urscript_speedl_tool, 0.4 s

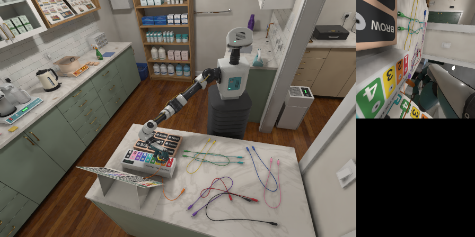R -186 914 580, -2 56 -83, 100 0 -2, 0, tips 17 40 106, 19 54 108, 6 45 62, -10 43 56, -22 42 51. Base. Camera 1898, -6 68 73, 100 9 0

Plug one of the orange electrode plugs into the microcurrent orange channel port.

speedl(in_tool([0.012, 0.006, 0.019, -0.01, -0.04, 0.01]), a=5)
rq_move(255)
set_thumb([0.000, 0.000, 0.000])
set_index([0.000, 0.000, 0.000])
set_middle([0.000, 0.000, 0.000])
set_ring([0.000, 0.000, 0.000])
set_little([0.000, 0.000, 0.000])
set_base([0.000, 0.000, 0.000])
